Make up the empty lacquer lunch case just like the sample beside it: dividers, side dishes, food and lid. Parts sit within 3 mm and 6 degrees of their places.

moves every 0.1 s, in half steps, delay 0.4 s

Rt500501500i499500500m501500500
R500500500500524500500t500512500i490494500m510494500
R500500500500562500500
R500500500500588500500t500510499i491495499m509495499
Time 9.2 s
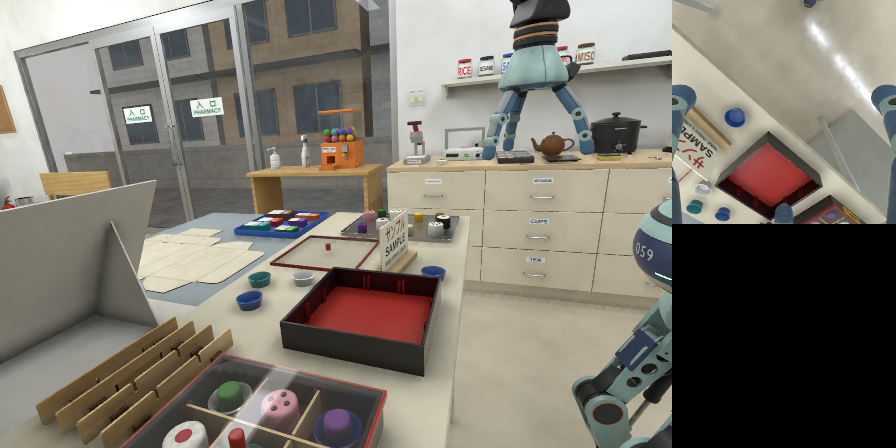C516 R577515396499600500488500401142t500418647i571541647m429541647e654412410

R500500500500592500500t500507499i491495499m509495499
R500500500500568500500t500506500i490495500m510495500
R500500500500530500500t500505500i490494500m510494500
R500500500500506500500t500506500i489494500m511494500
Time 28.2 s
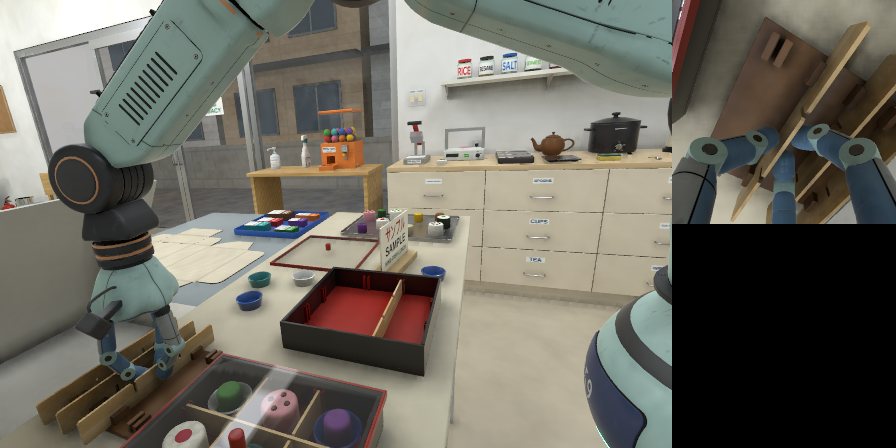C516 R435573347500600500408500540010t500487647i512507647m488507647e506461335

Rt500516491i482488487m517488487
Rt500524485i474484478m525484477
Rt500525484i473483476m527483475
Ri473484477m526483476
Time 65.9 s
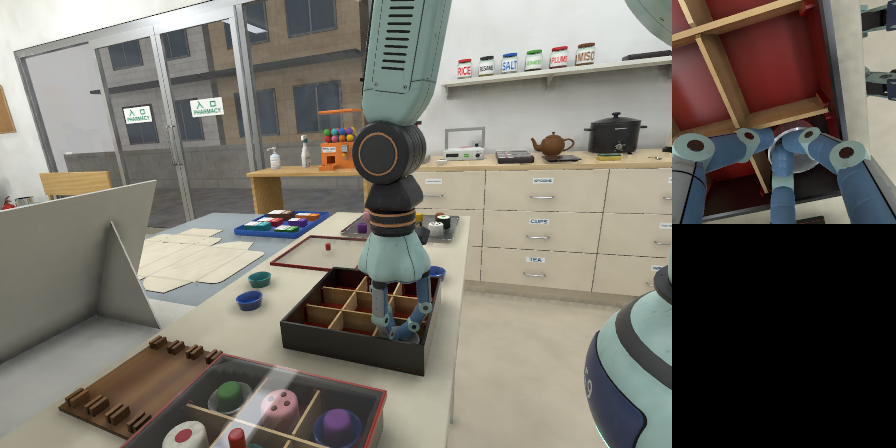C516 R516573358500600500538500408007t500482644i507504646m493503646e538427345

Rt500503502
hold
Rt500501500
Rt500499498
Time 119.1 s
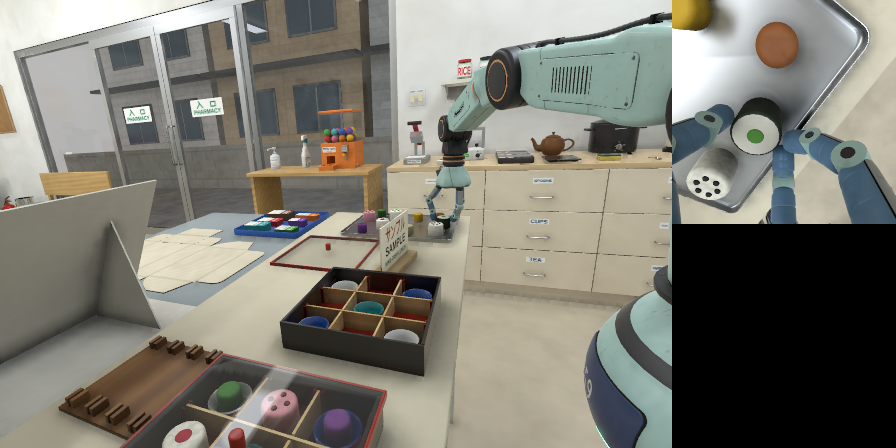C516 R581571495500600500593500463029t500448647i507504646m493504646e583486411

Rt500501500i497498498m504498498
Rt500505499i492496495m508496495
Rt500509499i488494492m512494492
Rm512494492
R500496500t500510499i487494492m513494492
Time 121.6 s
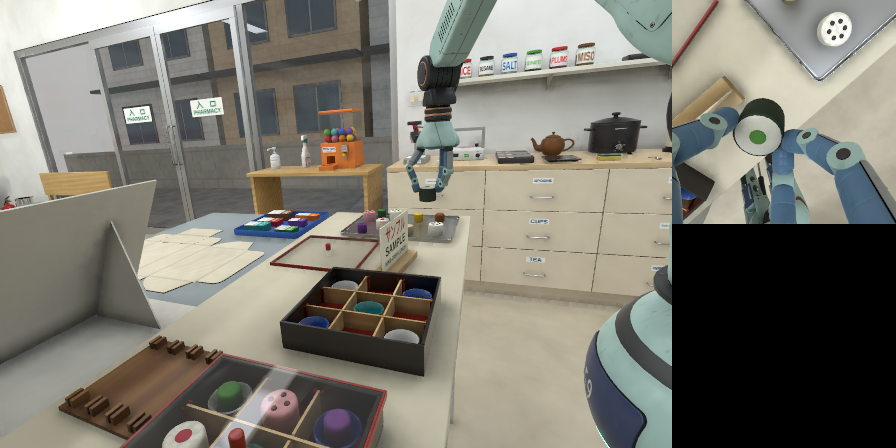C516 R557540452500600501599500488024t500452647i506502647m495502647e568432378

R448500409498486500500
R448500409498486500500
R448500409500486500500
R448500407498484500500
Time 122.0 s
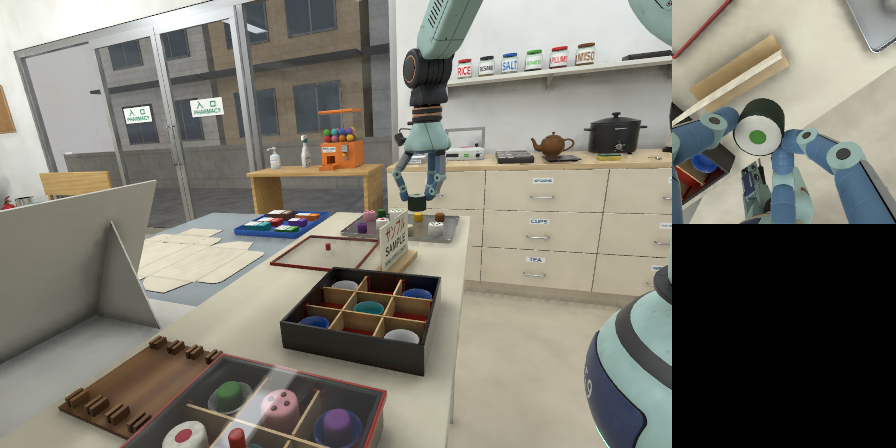C516 R545540432500600501600500499024t500452647i506502647m495502647e564424366

R448498409498484502500
R449498411498486502500
R447500411498486502500
R448500409498486500500
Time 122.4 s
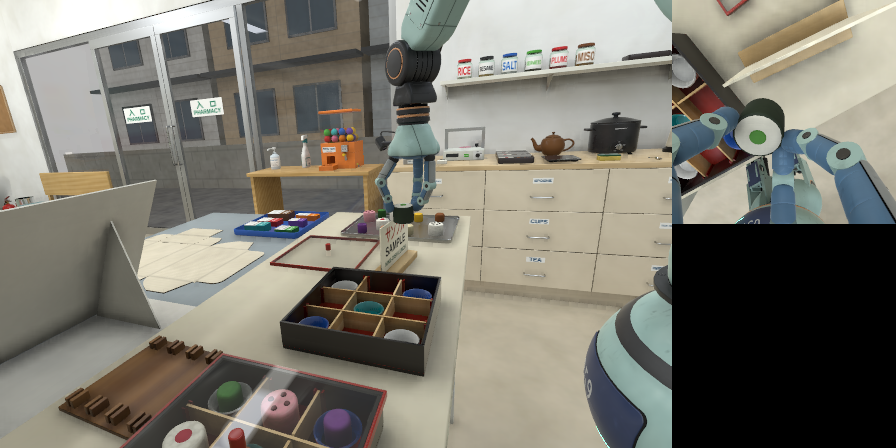C516 R534540412501600501599499510024t500452647i506502647m495502647e562419354

R448500409498484500500
R448500409500484502500
R449510413500486502500
R453524420498486500500
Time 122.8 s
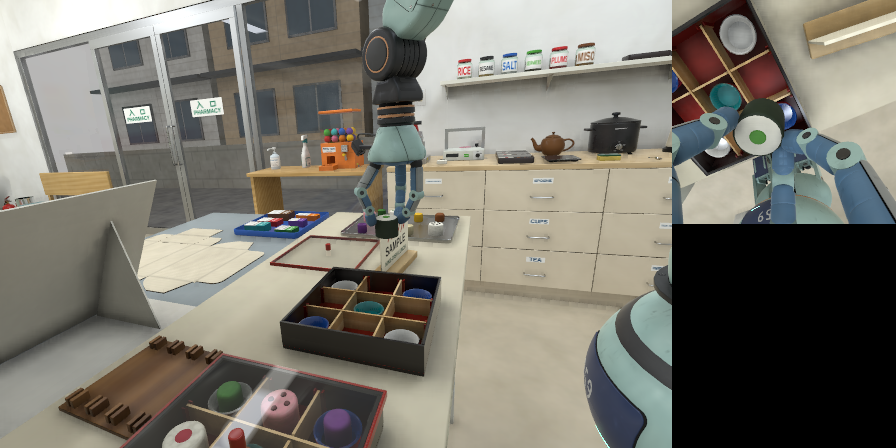C516 R522540392500600500598500522024t500452647i506502647m495502647e561416344

R466558447498490500500
R486584479498494502500
R496580496498496502500
R500558500
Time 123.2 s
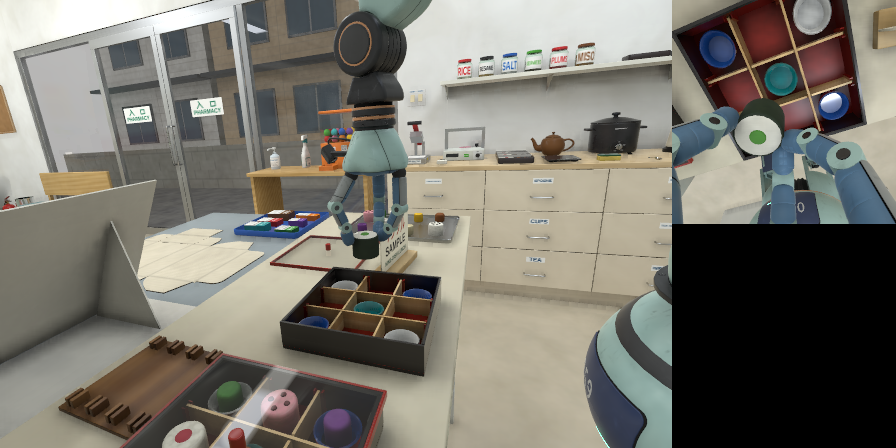C516 R511541372500600501595499533024t500452647i506502647m495502647e559415337

R500530500
R500510500
hold
hold
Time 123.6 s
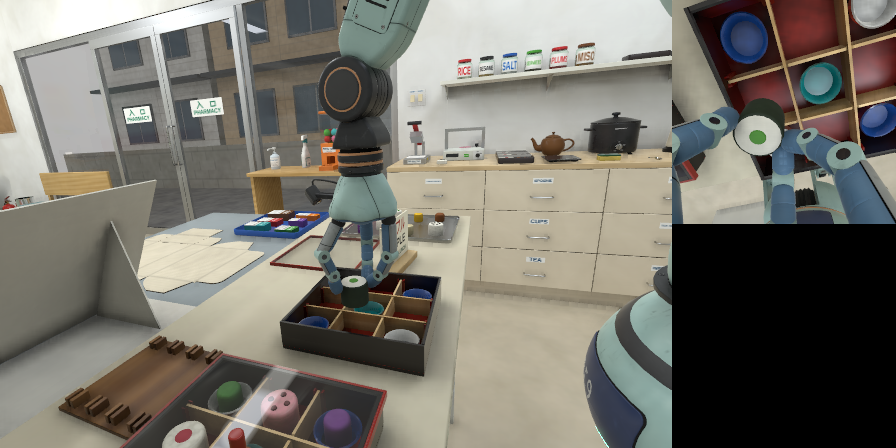C516 R507556365501600500592499538024t500452647i506502647m495502647e548420340

R502518500
R502534498
R500540498
R500538498
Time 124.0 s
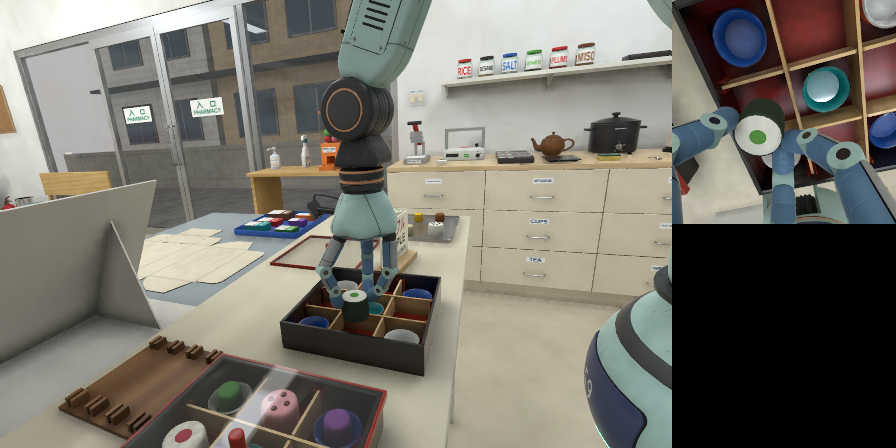C516 R507560365500600500592500538024t500452647i506502647m495502647e545422342

R500530500
R500520500
hold
Ri488494493
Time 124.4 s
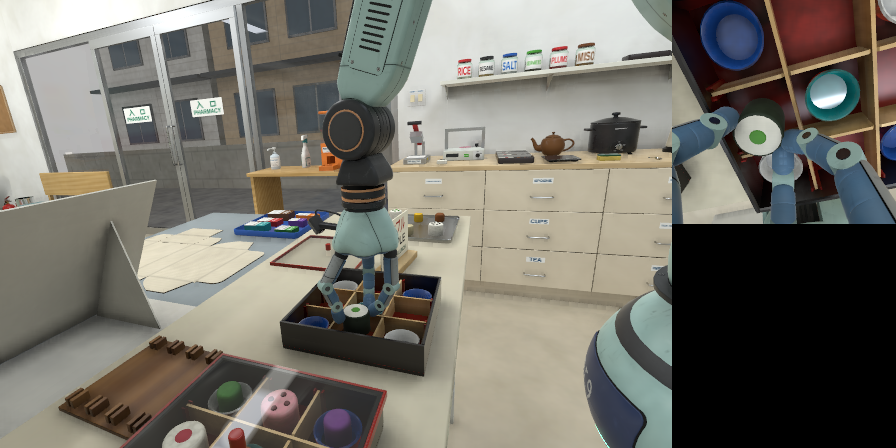C516 R507567364500600500592500538024t500452647i506502647m495502647e541425344

hold
hold
Rt500493500i500501499m499502500
Rt500491500
Rt500490500
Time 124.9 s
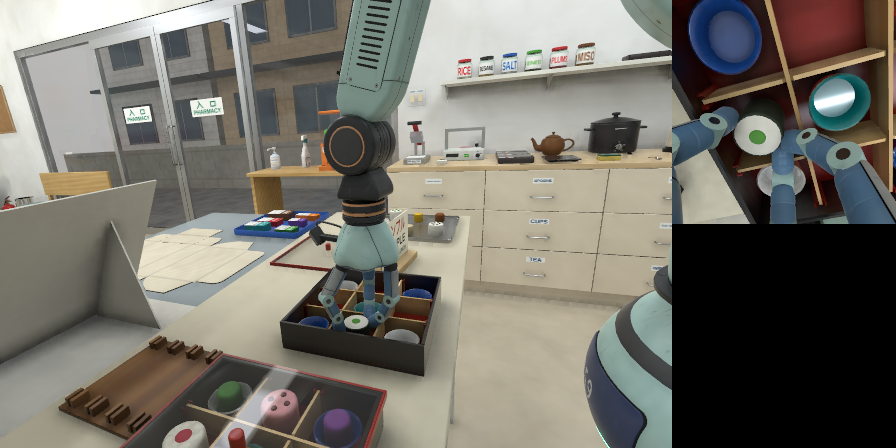C516 R507570364500600500592500538024t500452647i506502646m495502647e537428346

R502502500t500497500m501501499
Rt500503500i499501500
Rt500507500
Rt500505500
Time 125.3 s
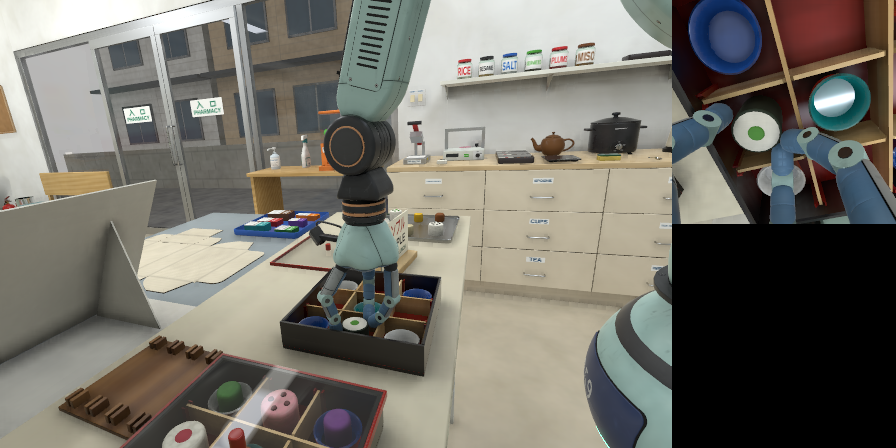C516 R507570364500600500592500538030t500444647i507502645m494502646e537428346

Rt500501500
hold
Rt500499500
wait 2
R500476500
R500448500
R500422500
R502406504
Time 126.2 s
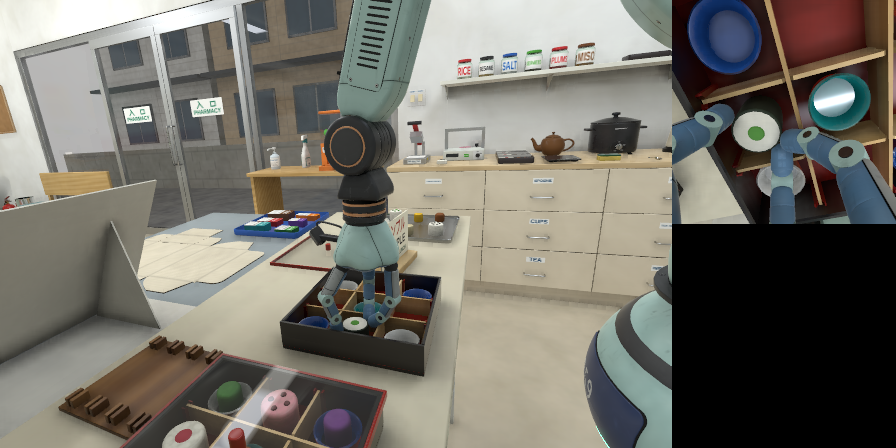C516 R507570364500600500592500538028t500448647i507502645m494502645e537428346

R510406521500494500500
R520418544498486500500
R532450569498482498500
R541478588500480498500
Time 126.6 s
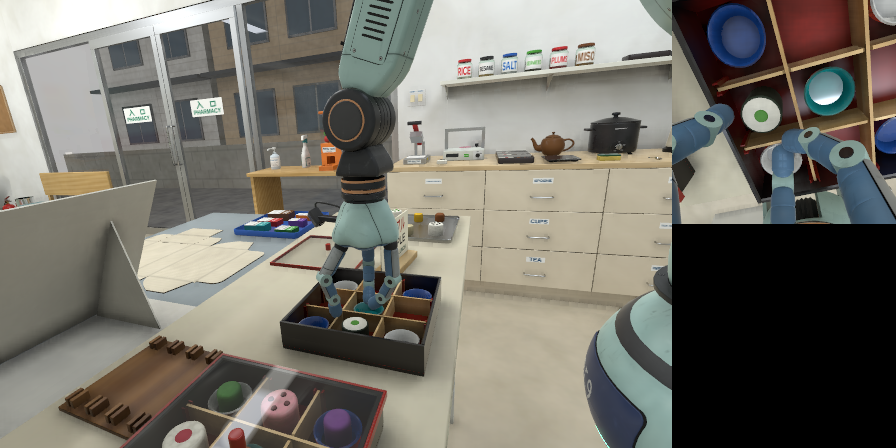C516 R507560364500600500592500538029t500448647i507503646m493503646e545422342

R544496594500478500500
R544500596500478500500
R546502596502480498500
R548502596502480498500
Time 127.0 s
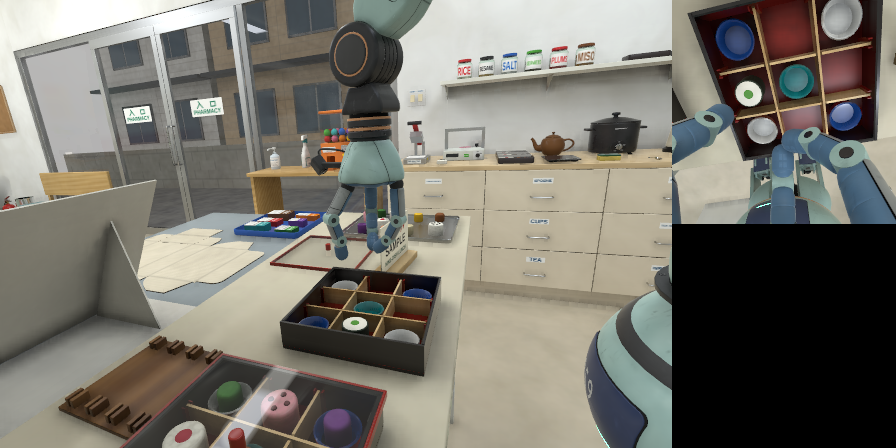C516 R512543373499600500589501546029t500448647i507503646m493503646e558416338

R546502596502478500500
R546502598500478500500
R546502596500480498500
R546502594502480498500
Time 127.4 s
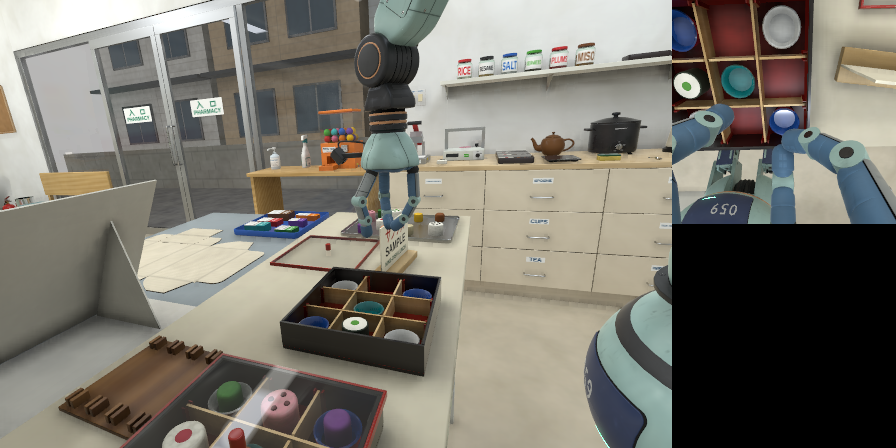C516 R521542394499600499580501560029t500448647i507503646m493503646e559417346

R546500594502478500500
R546500596502478500500
R546502596502478500500
R544502594502480500500
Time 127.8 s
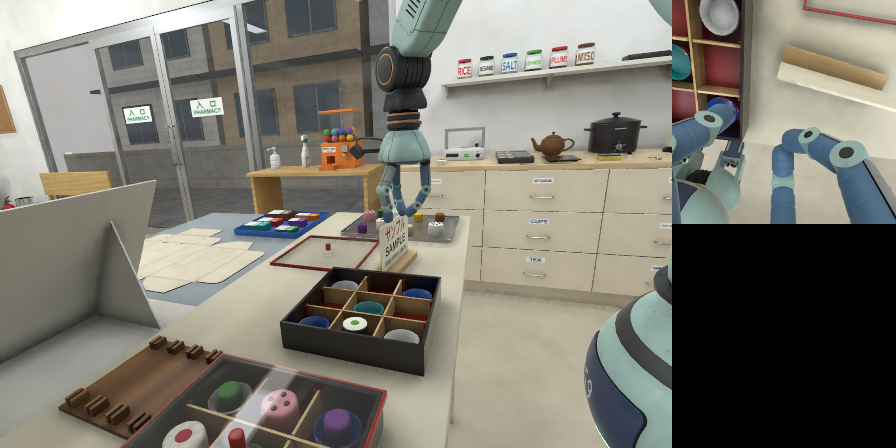C516 R531542416500600499569501572029t500448647i507503646m493503646e560422358

R546500596502480500500
R546500596502480498500
R546502596502478498500
R546502596502478500500
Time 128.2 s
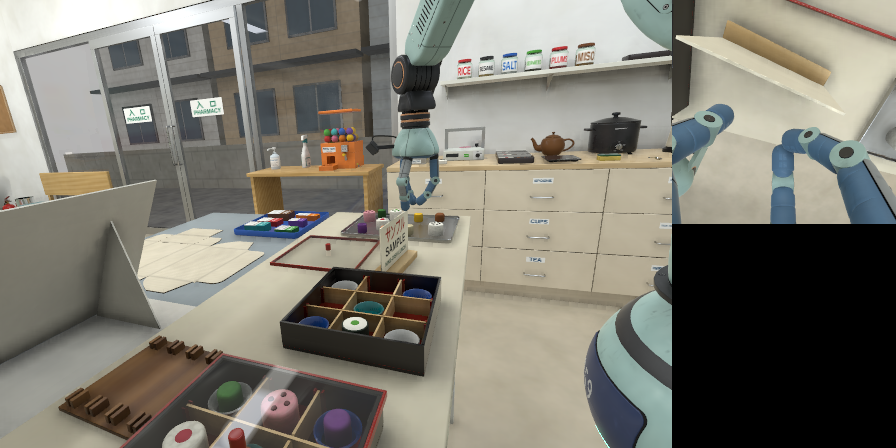C516 R542543437500600499556501583029t500448647i507503646m493503646e562428370

R548500596502480500500
R546502596500480500500
R544504596500478500500
R542514590502480500500
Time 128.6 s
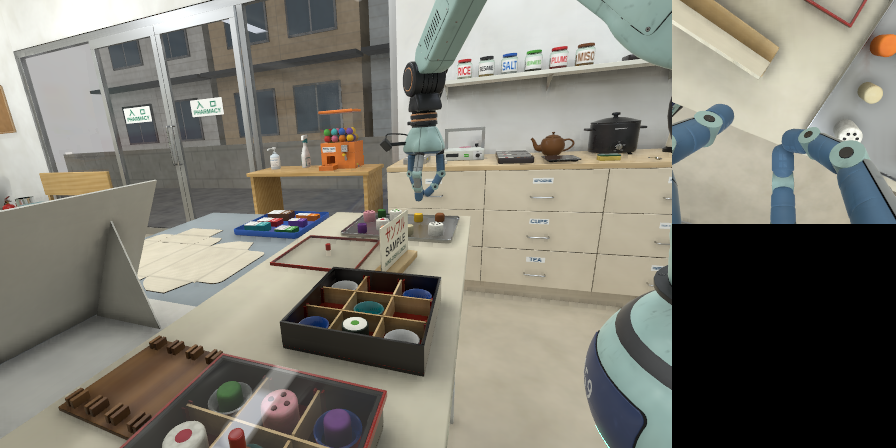C516 R552543458500600500543500590029t500448647i507503646m493503646e566438383

R533546565502482500500
R517578536502486500500
R507578517
R500558504
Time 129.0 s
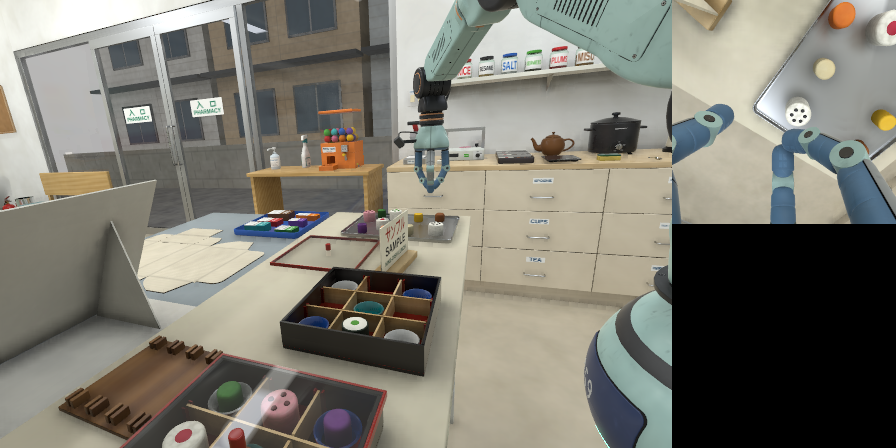C516 R562543479500600499528501596029t500448647i507503646m493503646e572453397

R498532500
hold
hold
hold
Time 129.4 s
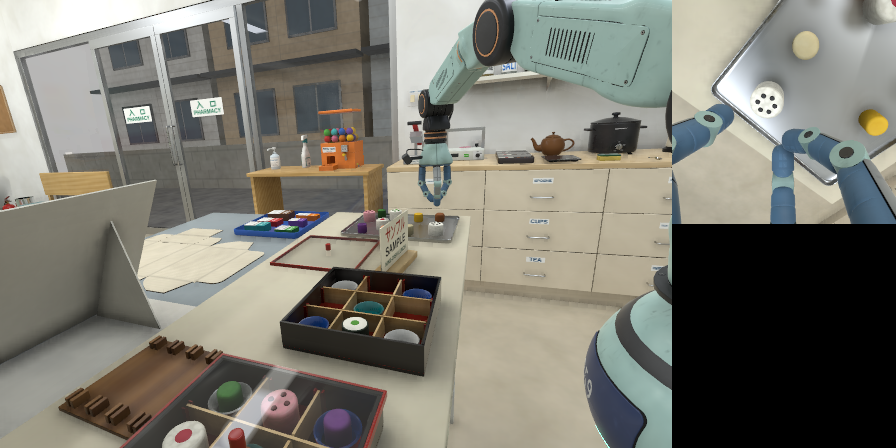C516 R567556489500600499518501598029t500448647i507503646m493503646e575470406

R500518498
R500536498
R500542500
R500540500
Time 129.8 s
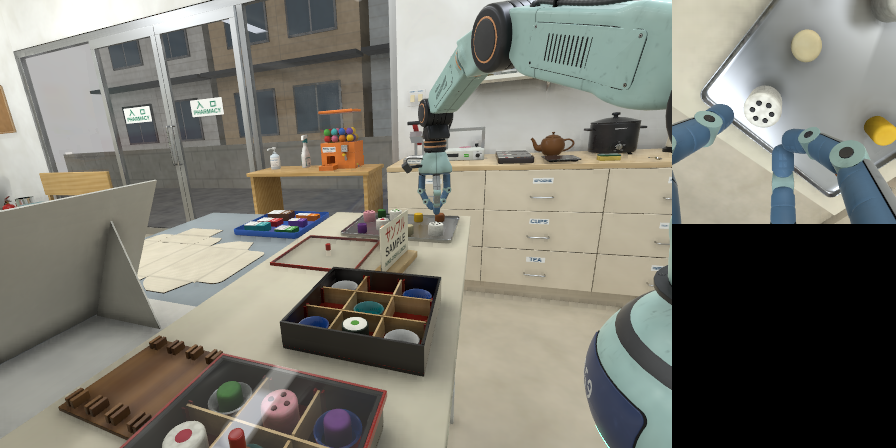C516 R566560489500600500518500598029t500448647i507503646m493503646e574471406

R500530500
R500522500
R500512500
R500504500
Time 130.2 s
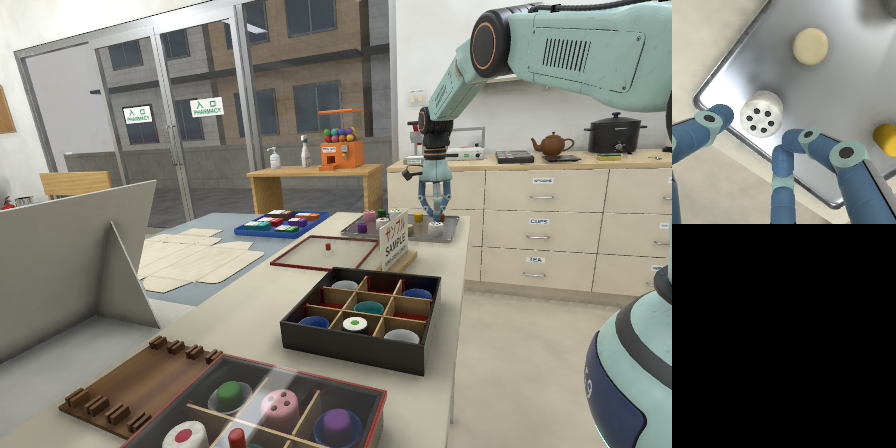C516 R566566488500600500518500598029t500448647i507503646m493503646e574474407

hold
hold
Rt500505500i497499501m503499501
hold
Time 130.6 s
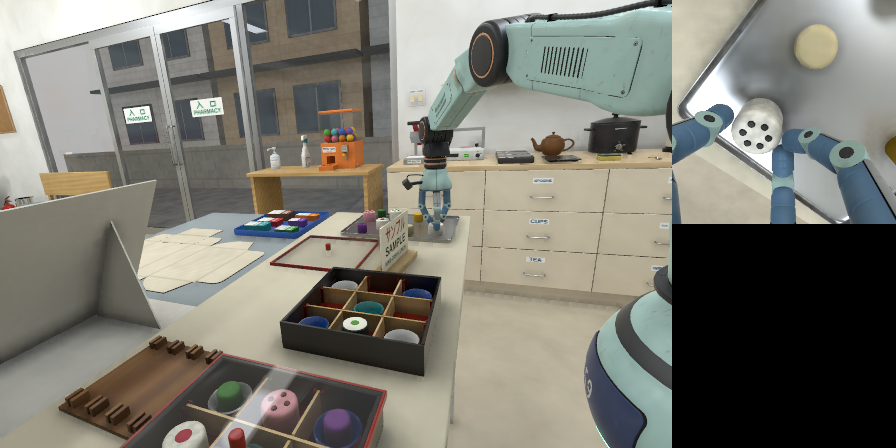C516 R567571488500600500518500598029t500448647i507503646m493503646e574477408

Rt500505500
Rt500501500i496499498m503499498
Rt500504499i492497495m508497495
Rt500508499i488494493m512494493
Rt500509499i487494492m513493492
R500496500
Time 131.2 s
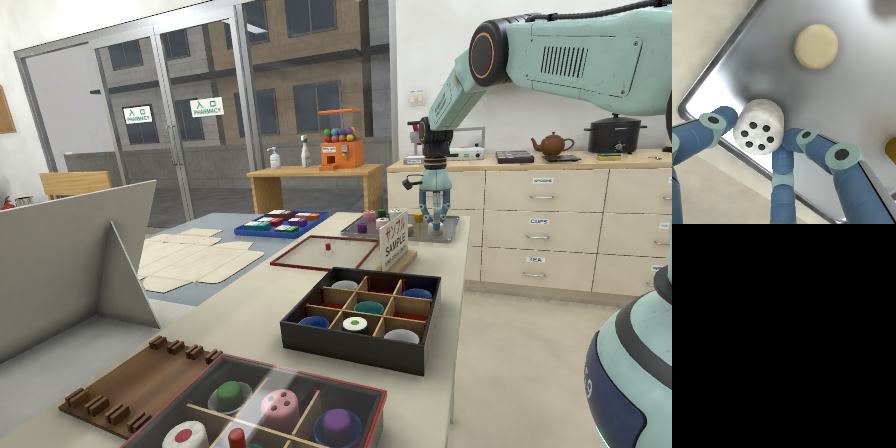C516 R567571488500600500518500598026t500451647i507503648m493503648e574477408

R500482500t500509499i487494492m514494492
R500462500
R500436500
R500414500
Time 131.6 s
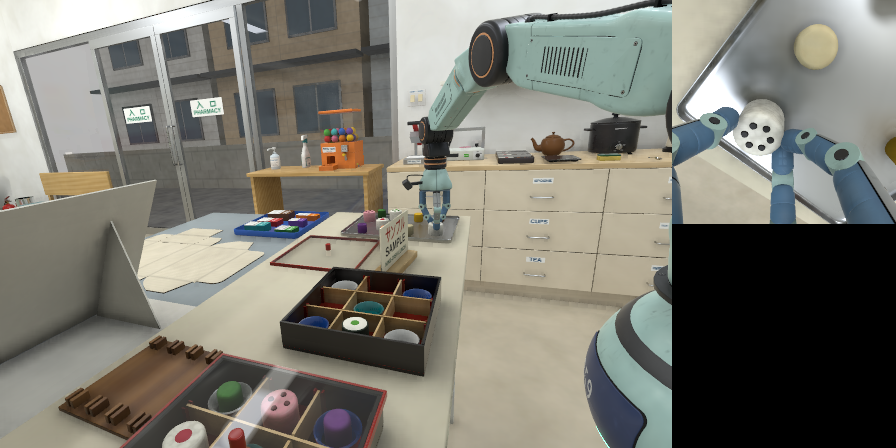C516 R567571488500600500518500598024t500452647i506502647m494502647e574477408

R498400496
R493402483500496500500
R482424454500492500500
R470450425498488500500
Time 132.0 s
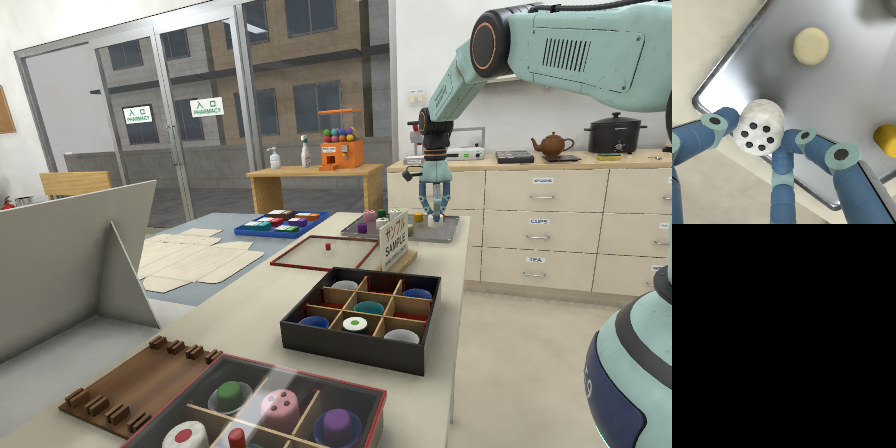C516 R566563488500600500518500598024t500453647i506502647m494502647e574472407

R462474406498486500500
R458490400498486500500
R458498400498486500500
R457500398498486500500
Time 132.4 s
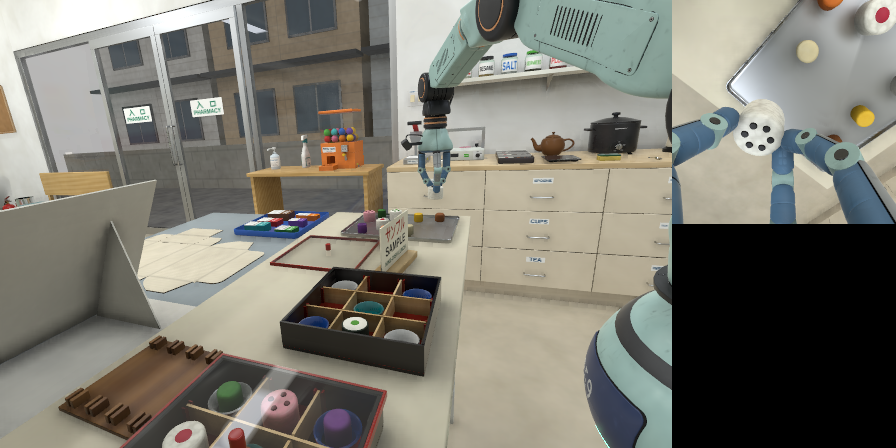C516 R565543484500600501515499599024t500453647i506502647m494502647e573457400

R458500400498486500500
R459500398498486500500
R460500400498486500500
R458498400498486500500
